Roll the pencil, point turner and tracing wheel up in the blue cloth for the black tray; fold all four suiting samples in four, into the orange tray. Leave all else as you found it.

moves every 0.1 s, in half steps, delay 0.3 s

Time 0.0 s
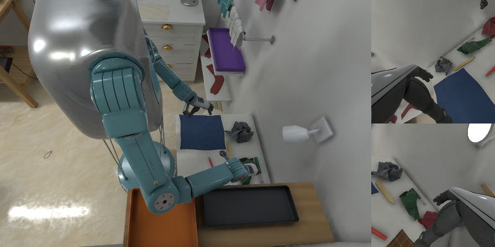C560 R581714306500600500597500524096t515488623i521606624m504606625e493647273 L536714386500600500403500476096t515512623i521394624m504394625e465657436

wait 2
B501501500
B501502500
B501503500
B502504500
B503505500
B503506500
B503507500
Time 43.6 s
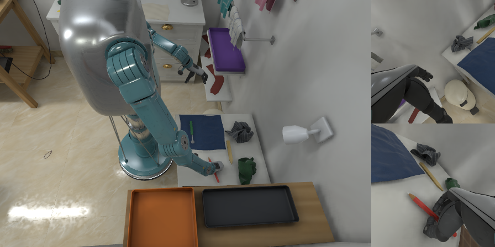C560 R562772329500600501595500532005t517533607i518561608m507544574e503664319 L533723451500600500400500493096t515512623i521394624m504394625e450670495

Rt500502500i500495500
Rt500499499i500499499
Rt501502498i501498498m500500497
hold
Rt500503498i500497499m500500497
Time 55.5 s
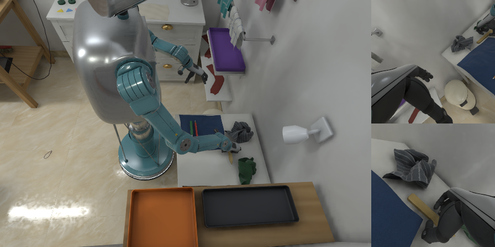C560 R589772357500600500600500505020t517523607i517571608m506543574e508684332 L533723451500600500400500493096t515512623i521394624m504394625e454686499

R500504500
R500506500
hold
hold
R500504500501500502500
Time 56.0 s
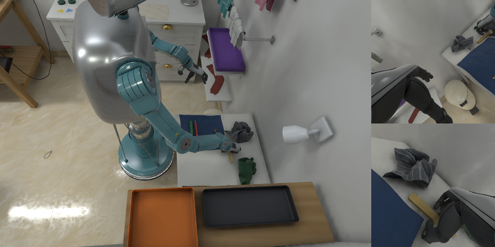C560 R589772357500600500600500505020t517523607i517571608m506543574e509684333 L533723451500600500400500493096t515512623i521394624m504394625e454686499

R500506500
hold
R497506499
hold
hold
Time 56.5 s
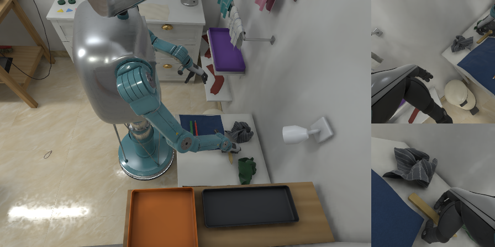C560 R589772357500600500600500505019t517523606i517571607m506543574e509684333 L533723451500600500400500493096t515512623i521394624m504394625e454686499

Rt500505500i500496501
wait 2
Ri501496501
Rt501502500i501496501
Ri501496501
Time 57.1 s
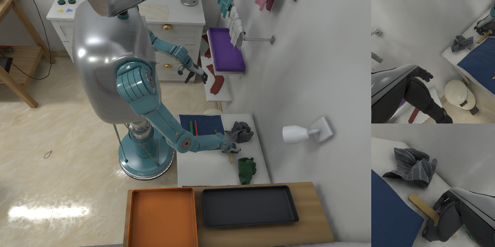C560 R589772358500600500600500505014t517527606i517567607m506543574e509684333 L533723451500600500400500493096t515512623i521394624m504394625e454686499

Rt501503500i500496500
Rt500503500i500495500
Rt500499500i499500500
Rt500501499i500498499m500500498
Rt500502499m500500497
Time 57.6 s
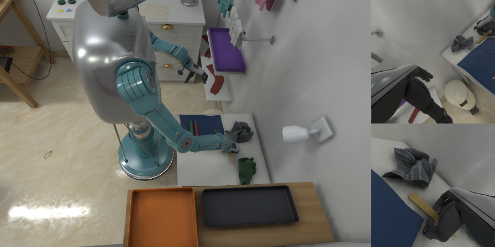C560 R589772358500600500600500505009t517529607i518563607m506543574e509684333 L533723451500600500400500493096t515512623i521394624m504394625e454686499

Rt500503499i500497499m500500497
Rm500500497
Rm500500497
hold
Rm500500497
hold
R499502498m500500497
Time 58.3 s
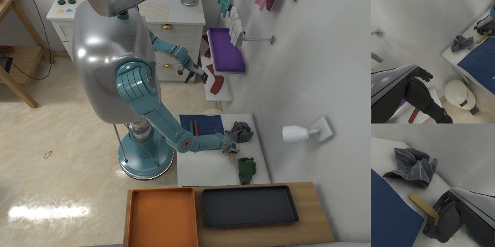C560 R589773358500600500600500505008t517530606i518563607m507544569e509684333 L533723451500600500400500493096t515512623i521394624m504394625e454686499

R497496499
R497490499
R500484500i501496499m500501498
R500484500
R502484499
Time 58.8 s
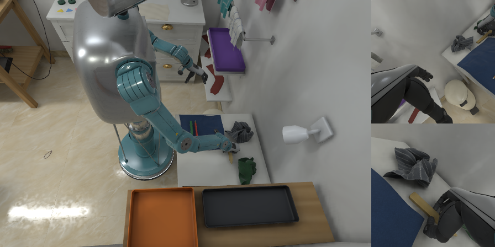C560 R589771357500600500600500505008t517530606i518564607m507544566e508684332 L533723451500600500400500493096t515512623i521394624m504394625e454686499

R502484499
R500484500
R500488500
hold
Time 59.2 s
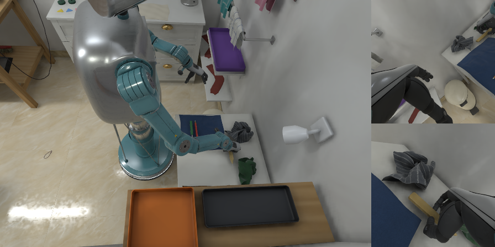C560 R589768357500600500600500505009t517530606i518563607m507545564e507684329 L533723451500600500400500493096t515512623i521394624m504394625e454686499

hold
hold
R491488508
R484476518
R478472520500498500500
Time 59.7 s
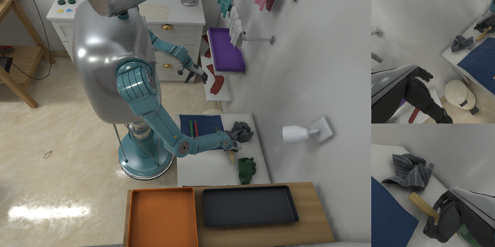C560 R589767357500600500600500505009t517530606i518563607m507545564e507684328 L533723451500600500400500493096t515512623i521394624m504394625e454686499

R477474523
R469484533500498500500
R458496543
R452502550
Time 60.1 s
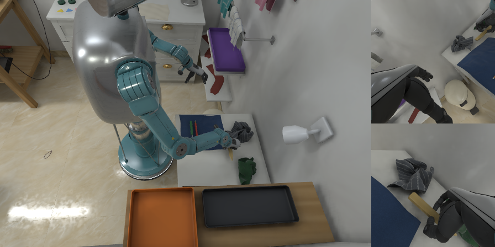C560 R585762361500600500600500506009t517530606i518563608m507545564e503685325 L533723451500600500400500493096t515512623i521394624m504394625e454686499

R453504551e473514514
R452504550
R452504550
R452502550
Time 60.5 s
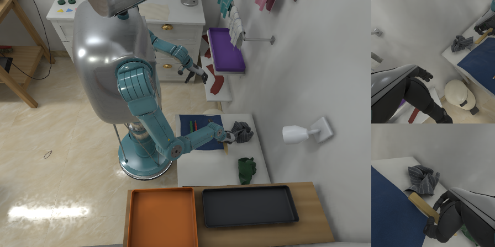C560 R577761370500600500600500506009t517530606i518563608m507545564e496688327 L533723451500600500400500493096t515512623i521394624m504394625e454686499

R452502550
R452502550
R453504547
R463512534
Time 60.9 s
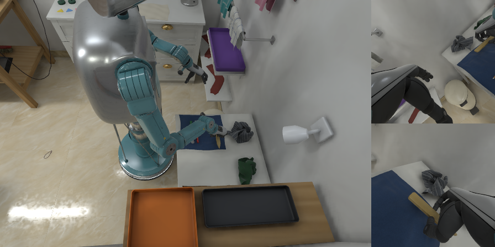C560 R566761380500600500600500506009t517530606i518563608m507545564e490691331 L533723451500600500400500493096t515512623i521394624m504394625e454686499

R471520519
R476524510
R478524510
R484520507
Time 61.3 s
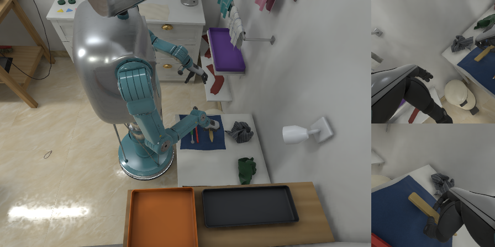C560 R557764389500600500600500506009t517530606i518563608m507545564e485693336 L533723451500600500400500493096t515512623i521394624m504394625e454686499

R491514504
R496514500
R496514500
R496514502
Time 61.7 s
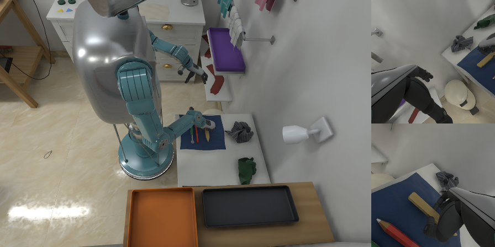C560 R554768390500600500600500506009t517530606i518563608m507545564e483694338 L533723451500600500400500493096t515512623i521394624m504394625e454686499

R494512501
R494506501
R488502499
R488500499
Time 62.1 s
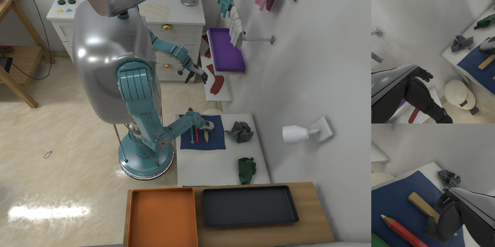C560 R553771390500600500600500506009t517530606i518563608m507545564e482694339 L533723451500600500400500493096t515512623i521394624m504394625e454686499

R488500499e496500491
R488500499
R488500499
R487500499
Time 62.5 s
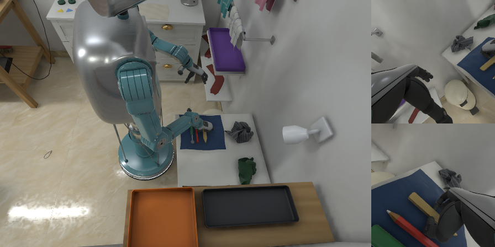C560 R550771390500600500600500506009t517530606i518563608m507545564e481694338 L533723451500600500400500493096t515512623i521394624m504394625e454686499

R487500499
R488500499
R491500500
R493500499
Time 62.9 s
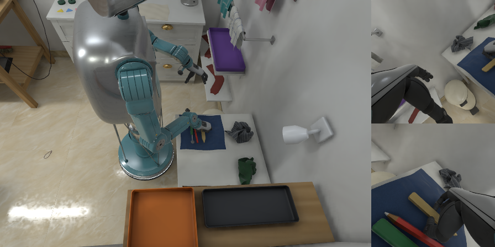C560 R548771390500600500600500506009t517530606i518563608m507545564e479694337 L533723451500600500400500493096t515512623i521394624m504394625e454686499

hold
hold
hold
R501494502
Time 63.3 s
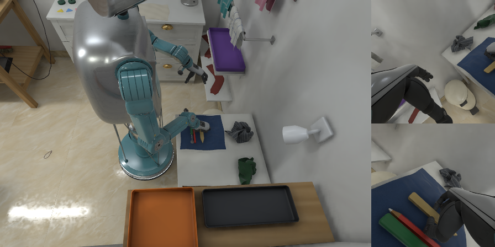C560 R546771390500600500600500506009t517530606i518563608m507545564e478695336 L533723451500600500400500493096t515512623i521394624m504394625e454686499

R503486501
R503480501
R503480501
R503482501
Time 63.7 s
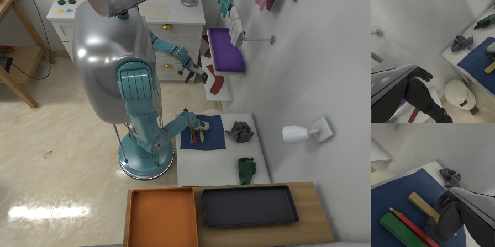C560 R546770390500600500600500506009t517530606i518563608m507545564e478694336 L533723451500600500400500493096t515512623i521394624m504394625e454686499

R500484500
R485488500
R467492499
R456496500500502500500
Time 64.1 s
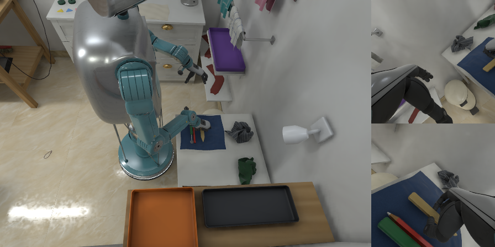C560 R547766390500600500600500506009t517530606i518563608m507545564e478694335 L533723451500600500400500493096t515512623i521394624m504394625e454686499

R454498499
R454498499500502500500e469498490
R456498500e473496488
R471502500
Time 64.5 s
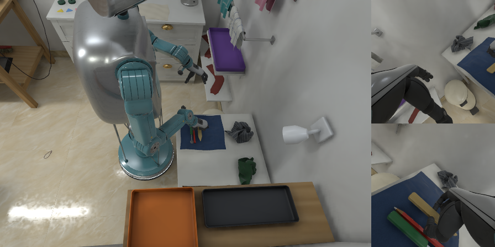C560 R540765390500600500600500506009t517530606i518563608m507545564e471694333 L533723451500600500400500493096t515512623i521394624m504394625e454686499

R487506499
R496510500
R496510500
R497510499
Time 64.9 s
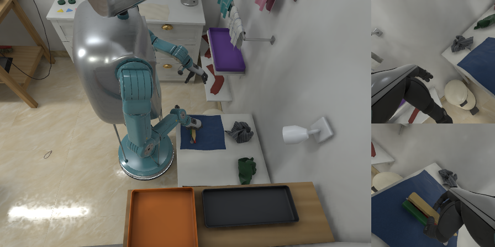C560 R532765390500600500600500505009t517530606i518563608m507545564e467694331 L533723451500600500400500493096t515512623i521394624m504394625e454686499

R498510501
R500510500
R500508500
hold
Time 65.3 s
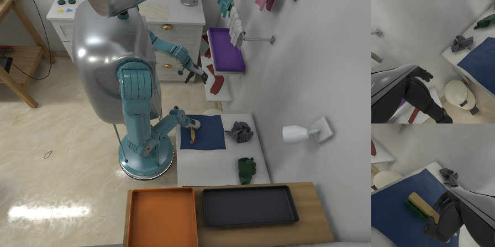C560 R531767390500600500600500505009t517530606i518563608m507545564e467694332 L533723451500600500400500493096t515512623i521394624m504394625e454686499

hold
hold
Rt500501500i500498499
Rt499500500i500499500
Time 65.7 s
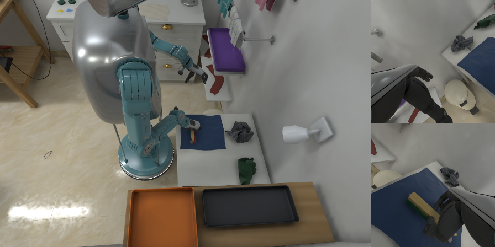C560 R531768390500600500600500505009t517530606i518563608m507545564e467694332 L533723451500600500400500493096t515512623i521394624m504394625e454686499

Rt500499500i500501500
Rt500498500i500502500
Rt500497501i500503500
Rt500496501i500503500
Rt499495500i499505500m500499504
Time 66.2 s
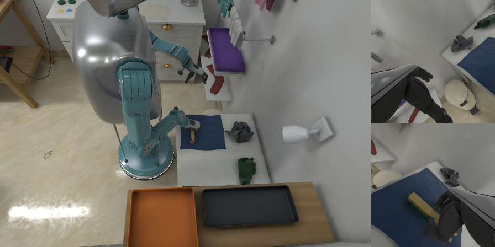C560 R531768390500600500600500505011t517529606i518565608m507545564e467694332 L533723451500600500400500493096t515512623i521394624m504394625e454686499

Rt500496499m500500506
Rt500498499m500500506
Rm500500506
hold
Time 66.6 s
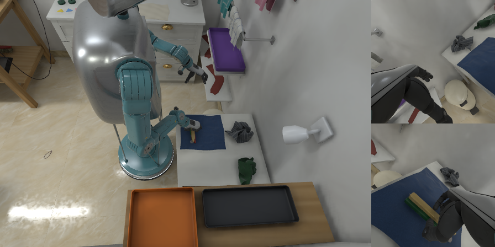C560 R531768390500600500600500505018t517524607i517570608m507544567e467694332 L533723451500600500400500493096t515512623i521394624m504394625e454686499

hold
Rm500500502
hold
hold
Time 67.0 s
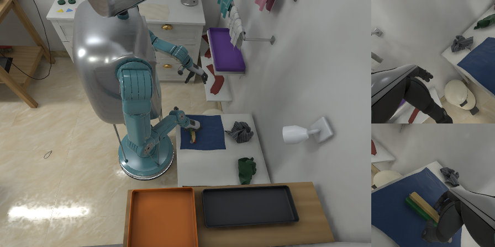C560 R531768390500600500600500505019t517523606i517570608m507544573e467694332 L533723451500600500400500493096t515512623i521394624m504394625e454686499

hold
R500484500
R500468500
R500458500
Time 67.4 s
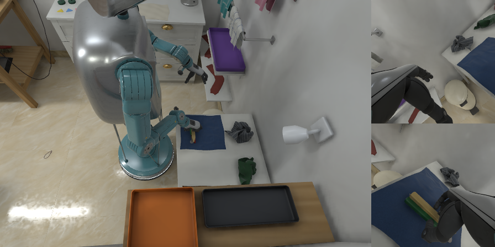C560 R531768390500600500600500505019t517523606i517570608m507544574e467694332 L533723451500600500400500493096t515512623i521394624m504394625e454686499

R500460500
R500476500
hold
R500500500
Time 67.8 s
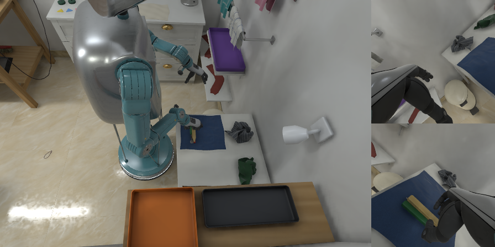C560 R531761390500600500600500505019t517523606i517570608m507544574e466693330 L533723451500600500400500493096t515512623i521394624m504394625e454686499

hold
B499499499
B493495489
B481488471
B470482455
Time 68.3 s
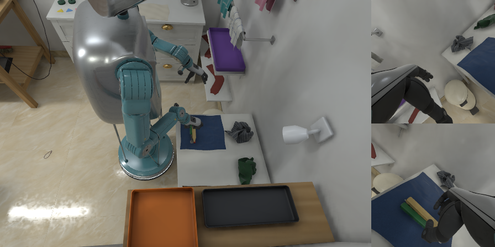C560 R531760390500600500600500505019t517523606i517570608m507544574e466693330 L533723451500600500400500493096t515512623i521394624m504394625e454686498

B465479448
B468480452
B477486466
B490494485
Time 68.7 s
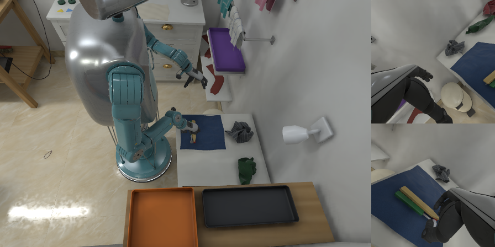C560 R520760370500600500600500493019t517523606i517570608m507544574e448693319 L528723431500600500400500505096t515512623i521394624m504394625e456686488

hold
hold
hold
hold
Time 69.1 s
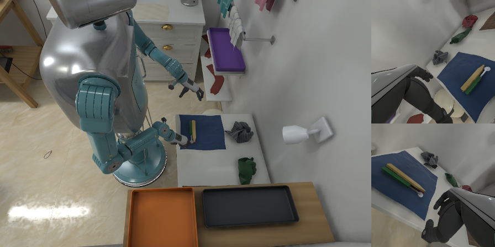C560 R512759360500600501599500487019t517523606i517570608m507544574e437693313 L525723420500600500401500511096t515512623i521394624m504394625e456686481

hold
hold
hold
Rt500498504i499504506m499500504
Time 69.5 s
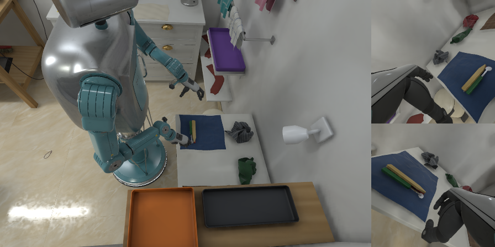C560 R513760361500600500599500487019t517523606i517570608m507544574e438693314 L525723421500600500401500511096t515512623i521394624m504394625e456686482

Rt501489514i500514515m499502521
Rt502476517i501527516m498522542
Rt498469512i503529509m498555544
Rt498476504i505519502m499554529
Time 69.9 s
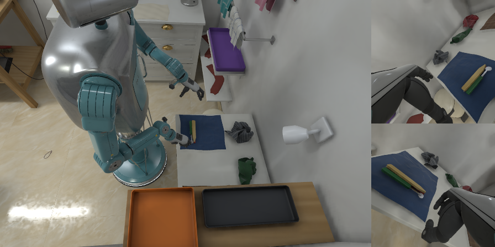C560 R513760361500600500599500487021t517522608i516573612m506543577e438693314 L525723421500600500401500511096t515512623i521394624m504394625e456686482

Ri504508499m500540509
Rt499495499m500519500
hold
hold
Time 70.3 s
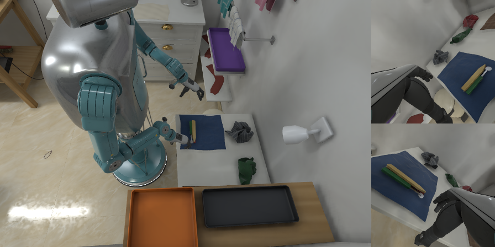C560 R513760361500600500599500487094t516491624i520605624m504594626e438693314 L525723421500600500401500511096t515512623i521394624m504394625e456686482

hold
R503502503500496500500t500502501i500499500m500497500 L493524494500496500500t500498501i500502501m500503500
R509504505499492498500t500508501i500493500m500491500 L489550490499494498500t500492501i500508501m500508500
R511504506499492498500t500511501i500491500m500488500 L485562487499492498500t500489501i500511501m500512500
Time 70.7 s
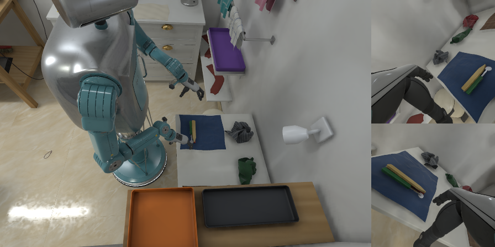C560 R513760361500600500599500487096t515488623i521602625m504606625e438693314 L525723421500600500401500511096t515512623i521394624m504394625e456686482

R510502507501492497500t500513501i500493499m500488500 L485562487501492497500t500488500i500513500m500512500
R508502508501490497500i500492499m500488500 L485562487501492497500t500488500i500511500m500512500
R509504505499490498500t500505499i500490500m500488500 L485562487499492498500t500488500i500511500m500512500
R510504507500492500500t500503498i500488500m500488500 L485560487499492498500t500486500i500512500m500512500
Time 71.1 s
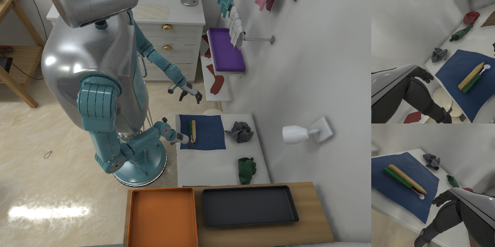C560 R515760362501600500600499492085t515495624i521593626m504596625e440693313 L523733419501600499400501506084t515503624i521404626m504403625e451689478

R510504507500492500500t500508499i500488500m500488500 L485560487500492500500t500487500i500511500m500512500e488510477
R510504507501490497500t500511500i500489500m500488500 L485560487500492500500t500489500i500512500m500512500
R510504507501490497500t500512500i500490500m500489500 L487560486501492497500t500491500i500510500m500511500
R511504504499492498500t500511500i500495500m500495500 L485562487501492497500t500497500i500506500m500505500
